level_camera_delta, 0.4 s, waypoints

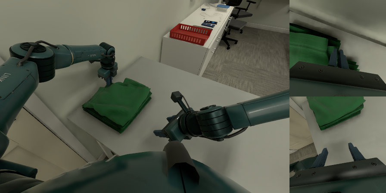R 71 425 235, -41 82 40, 70 0 71, 67. L -208 501 559, -15 99 6, 44 2 90, 7. Base. Head 12 48. Camera 1356, 0 74 67, 100 0 0

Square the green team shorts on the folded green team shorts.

R500500500500499501500 L496501508504505508499 B500500500 E500500
